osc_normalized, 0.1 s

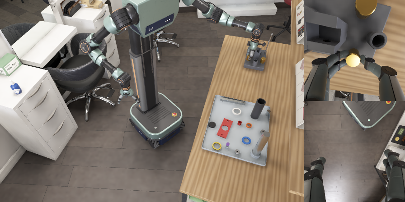R 159 -338 816, 0 0 -100, 64 77 0, 126, tips 0 -75 146, 12 74 147, -12 74 147. L 468 584 913, 0 1 -100, 63 -78 -1, 23, tips 0 19 145, 12 -20 146, -12 -21 147. Base. Camera 1176 -820 2129, -53 36 -77, 61 79 -6

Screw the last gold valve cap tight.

[0.000, 0.000, 0.000, 0.000, 0.000, 0.000, -1.00, 0.000, 0.000, 0.000, 0.000, 0.000, 0.000, 0.000, 0.000, 0.000, 0.005, 0.005, -0.006, -0.002, -0.013, 0.191, 0.62, 0.000, 0.008, -0.006, 0.000, -0.012, -0.006, 0.000, -0.006, 0.001, 0.000, 0.000, 0.000]
